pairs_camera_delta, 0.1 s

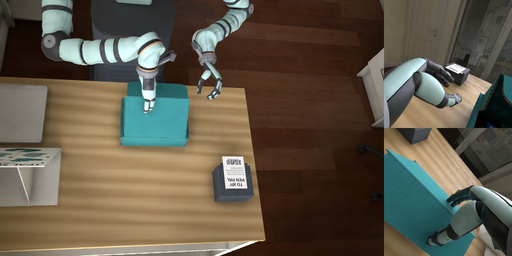R -143 -101 1197, -20 19 96, 2 98 -19, 73, tips 12 -4 104, 18 82 105, 3 83 105. L 45 -121 1287, -47 88 -4, -87 -45 22, 26, tips 13 -20 105, 18 -58 106, 4 -58 105. Base. Camera 1221, 19 -41 -89

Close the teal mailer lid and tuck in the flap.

R: position x=-1 y=+1 z=+7 rotation rx=-5.2 ry=+0.0 rz=-1.1 grip=-18 thumb thumb_x=+0 thumb_y=+5 thumb_z=+1 index index_x=+0 index_y=-2 index_z=+1 middle middle_x=+0 middle_y=+0 middle_z=+0 | L: position x=+15 y=+13 z=-1 rotation rx=-0.6 ry=+6.8 rz=-1.0 grip=-1 thumb thumb_x=+0 thumb_y=+0 thumb_z=+0 | base forward=+0 left=+0 turn_left=+0.0
